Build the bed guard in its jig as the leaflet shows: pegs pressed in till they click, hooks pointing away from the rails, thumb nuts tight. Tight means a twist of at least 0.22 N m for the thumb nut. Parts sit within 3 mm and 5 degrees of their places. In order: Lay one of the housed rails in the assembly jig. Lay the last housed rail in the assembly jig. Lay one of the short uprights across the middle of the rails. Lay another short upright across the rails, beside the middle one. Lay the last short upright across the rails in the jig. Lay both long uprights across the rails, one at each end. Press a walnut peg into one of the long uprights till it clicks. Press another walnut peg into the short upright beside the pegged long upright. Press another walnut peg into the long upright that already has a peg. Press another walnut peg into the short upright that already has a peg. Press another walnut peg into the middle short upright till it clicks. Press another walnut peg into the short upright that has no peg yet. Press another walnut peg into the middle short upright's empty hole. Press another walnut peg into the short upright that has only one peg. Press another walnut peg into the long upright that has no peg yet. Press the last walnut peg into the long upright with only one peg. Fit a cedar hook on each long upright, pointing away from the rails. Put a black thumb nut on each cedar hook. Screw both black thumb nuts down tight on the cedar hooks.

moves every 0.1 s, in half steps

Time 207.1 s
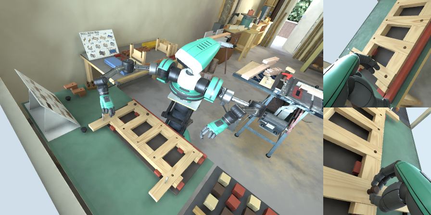C541 R442691442500600503553502415013t515533624i523562625m506561625r490543556l478542551e455650537 L596670397500600498594501534067t515494624i524412625m506412625r490460566l478461560e686648448

R500510500i498488496
R500508500t500507498i500496499m500497499r499500500l501500500
Rt500499500i500501500m500501500r500501499l500501499
Rt500498500i500502500m500502500
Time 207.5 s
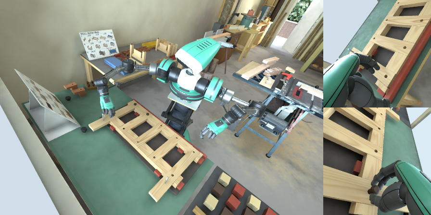C541 R442692442500600503553502415015t515532624i524563625m506562625r490543556l478542551e455650537 L596670397500600498594501534067t515494624i524412625m506412625r490460566l478461560e686648448

Rt500498500m500502500
hold
R500498500t500497500i500502500m500503500
R500488500t500494500i500506500m500506500r500498504l501498503
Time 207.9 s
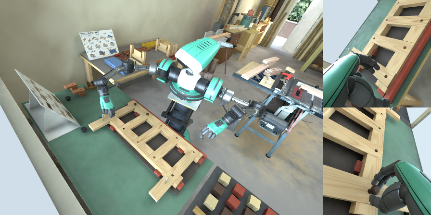C541 R442693442500600503553503415020t514530624i524565625m506564625r490543556l478542551e455650537 L596670397500600498594501534067t515494624i524412625m506412625r490460566l478461560e686648448

R502476498m500506500l501498505
R508474488498500500500t500496500r500498507l501497505e500486492
R515480479496500500500r500500504l500499504
R515492475494500500500r500500504l500500503
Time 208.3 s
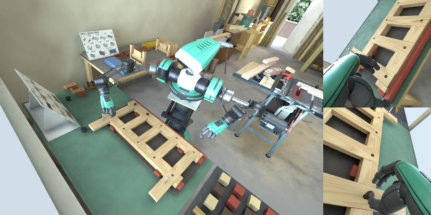C541 R444688439500600501553501415030t514525624i524570625m506569625r490541562l478539557e455648536 L596670397500600498594501534067t515494624i524412625m506412625r490460566l478461560e686648448

R513504477t501499501l500500502
R509516486498500500500r500500502l500500502
R504526494r500500502
R500530500l501500501
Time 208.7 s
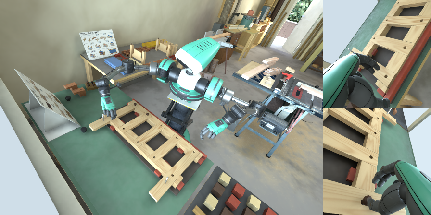C541 R445690437499600499553500415034t514521625i524570625m506569625r490541565l478539559e456649534 L597670397500600497594501534067t515494624i524412625m506412625r490460566l478461560e686648448

R500534500r500499501
R500536500500500500500
R500536498t501506499
Rt501508499
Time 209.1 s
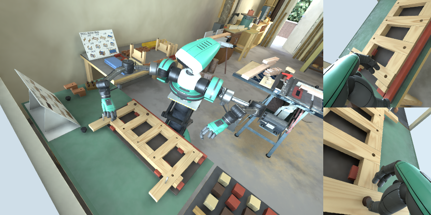C541 R445693437498600499553500415037t515518625i524570625m506569625r490540566l479539559e456650535 L597670397500600497594501534067t515494624i524412625m506412625r490460566l478461560e686648448

Rt501509499
Rt501511499
R500518498t501511499
Rt501512499
R500510498t501513498
R498500498t501514498
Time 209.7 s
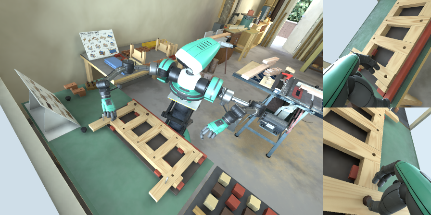C541 R445693437498600500553501415034t515520625i524570625m506569625r490540566l479539559e456650534 L597670397500600497594501534067t515494624i524412625m506412625r490460566l478461560e686648448

R496486506t501514498
R489470520498502498500t501513498 L498500498
R478468547498508498500t500505499
R465476571498512500500t499494501
